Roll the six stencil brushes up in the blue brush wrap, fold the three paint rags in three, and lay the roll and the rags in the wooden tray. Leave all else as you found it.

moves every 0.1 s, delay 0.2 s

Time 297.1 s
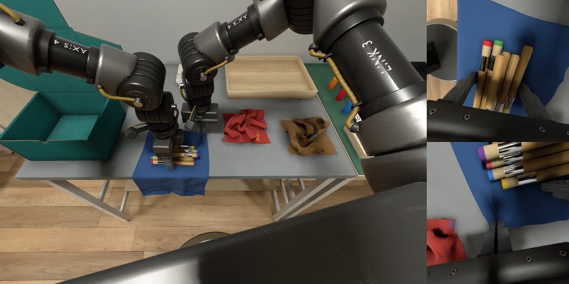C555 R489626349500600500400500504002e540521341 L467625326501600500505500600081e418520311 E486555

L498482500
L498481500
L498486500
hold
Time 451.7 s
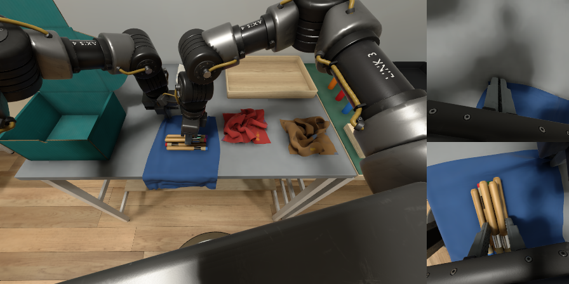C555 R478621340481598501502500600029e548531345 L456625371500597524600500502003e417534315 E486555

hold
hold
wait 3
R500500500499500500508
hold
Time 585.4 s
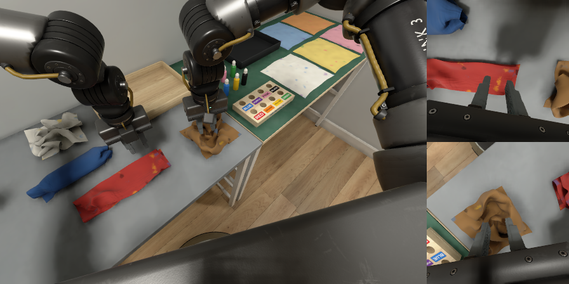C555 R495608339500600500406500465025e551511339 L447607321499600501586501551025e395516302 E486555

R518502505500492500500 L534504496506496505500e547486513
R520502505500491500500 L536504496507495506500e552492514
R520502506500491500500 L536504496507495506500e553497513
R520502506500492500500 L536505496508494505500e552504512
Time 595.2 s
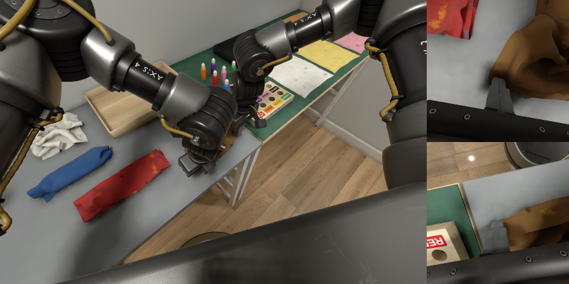C555 R522626348500600500426501432000e572522343 L487625314486597518578499562000e448523313 E486555

hold
hold
hold
hold
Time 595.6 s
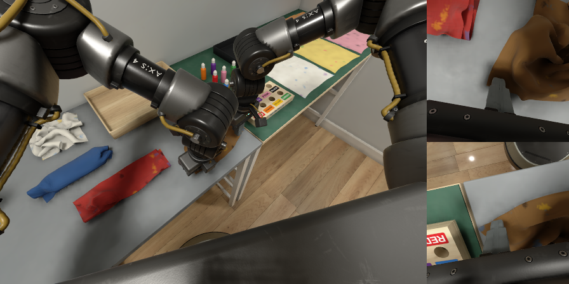C555 R522624348501600500426501432000e572521343 L487624315486597518578500562000e448523313 E486555

R500500501501496502534 L500500500500501500534
R500500502502492504500e509498498 L501500500500503500500
R501500503503489505500 L502500500500503500500
R501499503504488506500 L502500500500503500500
R500499503504488506500 L502501500500503500500
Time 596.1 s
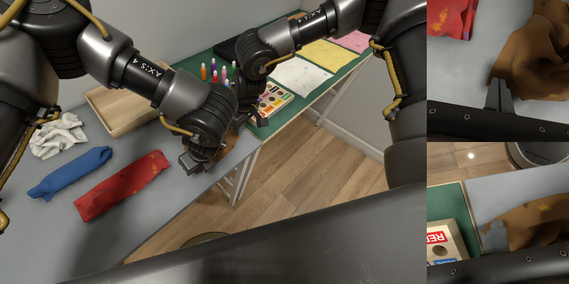C555 R522624349497600502431500427006e575521342 L488624315487597518580500561015e448522313 E486555

R500499503504489505500 L501501501500504500500
R500499503504490504500 L501501500500503500500
R500500502504491504500e514508499 L501500501500502500500
R500502502503494503500 L501502501
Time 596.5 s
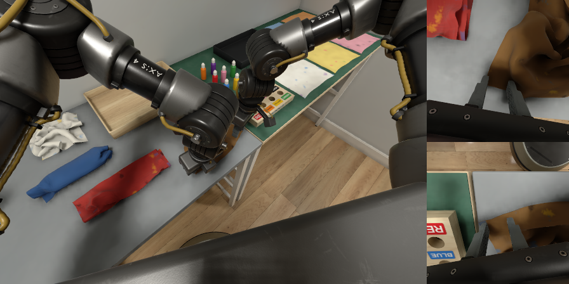C555 R522624350489599507444499417034e581522341 L488624315487597519582500557034e448522313 E486555

R500504501501496502500e508512501 L501504502500501500500
R500505500e503510501 L501506502
R499504500500500500500 L500504502
R500503500 L500502501
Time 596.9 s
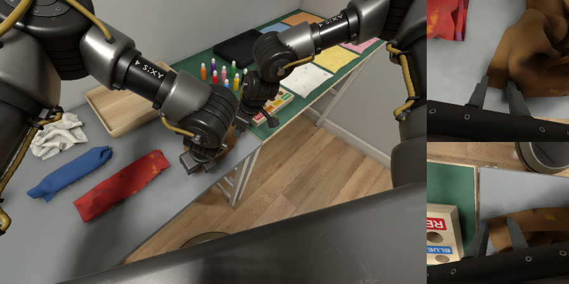C555 R522625350485599508451500413034e585526342 L489625316488597519583500555034e448524313 E486555

hold
hold
hold
R500501500500500500497 L500502501500500500497
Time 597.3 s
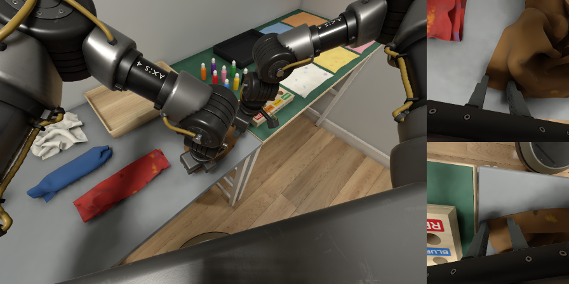C555 R522625351485598509450500413034e585526342 L489625316488597519583500555034e449524313 E486555

R500501499 L500502501500500500508
hold
R499501499500500500497 L500502500500500500497
hold
R499501499500500500497 L500502500500500500497
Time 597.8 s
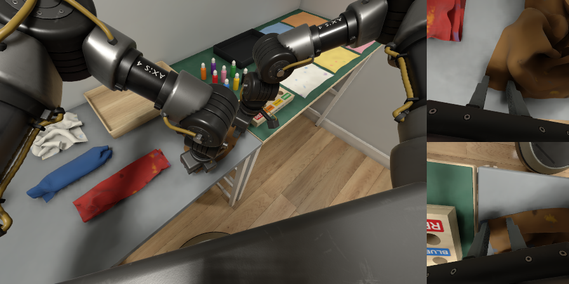C555 R522625350485598509450500413028e585526342 L489625316488597519583500555029e449524313 E486555

R500501498
R500501498500500500497 L500502501500500500497
Le503498499
R499501499500500499497 L500502500500500500497
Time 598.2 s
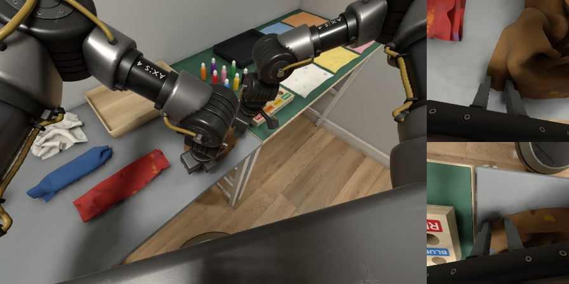C555 R521625350485598509451501413022e585526342 L489625316488597519583500555023e449524313 E486555

hold
R499501499500500500497 L500502500500500500497
R499501499
R499501498499500500497 L500502500500500500497
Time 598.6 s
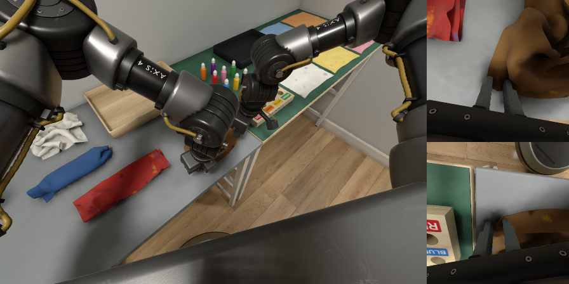C555 R521626349485598509451501413016e584526342 L489626316488597519583500555017e449523313 E486555

hold
R499501499500500500497 L500502500500500500497
R499501499
R499501499500500500497 L501502500500500500497
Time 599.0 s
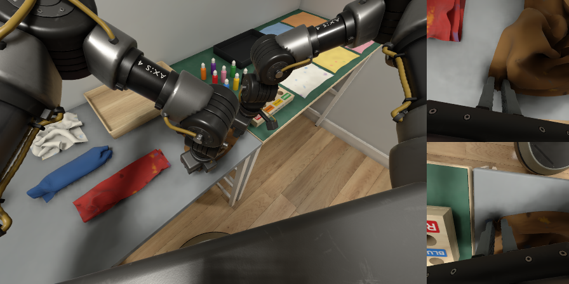C555 R521626349485599509451500413010e584526342 L489626316488597519583500555012e449523313 E486555

hold
R500501499500500500497 L500502500500500500497
hold
R500502500
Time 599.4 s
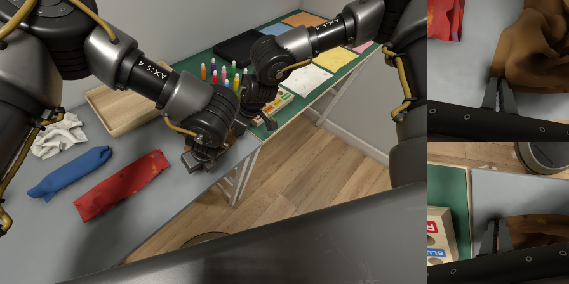C555 R520626348485598509451500413002e583526342 L489626316488597519583500556003e450523313 E486555

R500502500
hold
R500502499500500499508 L500502500
hold
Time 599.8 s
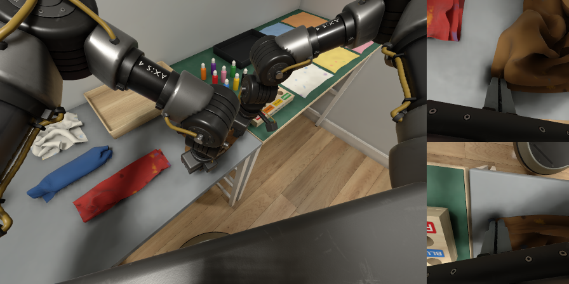C555 R520626348485598509450500413002e583526342 L489626317488597519583499556003e449523313 E486555

hold
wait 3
R500498501500500500505 L499499500500500500497
R499494501500501500500 L498495500
R498489502500502500500 L497489501499500499500
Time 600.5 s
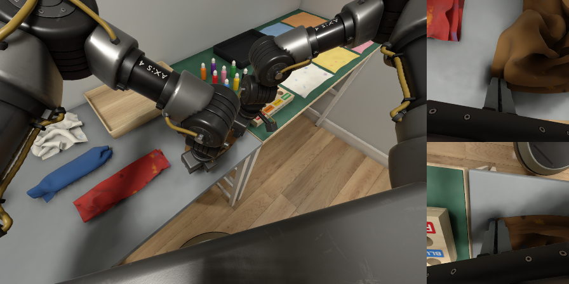C555 R520625347485599509450500413002e583526342 L489625317488597519583500556003e450523313 E486555

R497485501499502500500 L496485502499499499505
R496481502499503499500 L494480503499499499500
R495478503499505499500 L493477505499498498500
R493474504498506499500 L491474507498497497500
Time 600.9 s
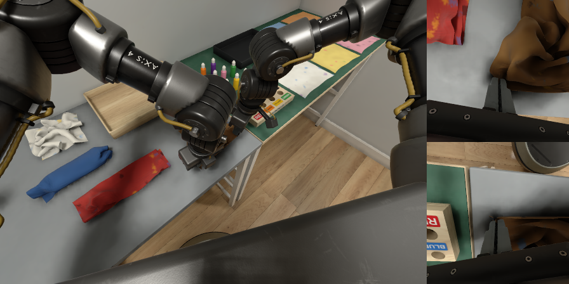C555 R519620348486599508448499415002e583522341 L488620317489598518583499556002e446519312 E486555

R490471506497508499500 L488471509498497496500
R489469507497510498500 L485469510497496496500
R487468507497511498500 L483468512497496495500
R487466508497511498500e484476493 L483468513496495495500
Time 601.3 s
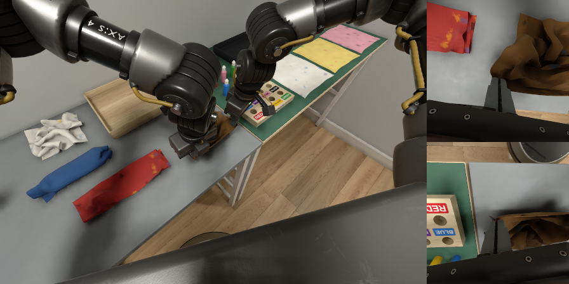C555 R516609350488599506439497421002e579515340 L484609321493599515580497560002e435511310 E486555

R487466509496511498500 L483467514497495495500
R487467511497510498500 L484467514497495496500
R486467512497510499500 L484467515498495497500e478481487
R486468514498509499500 L485467516498495497500e484482487
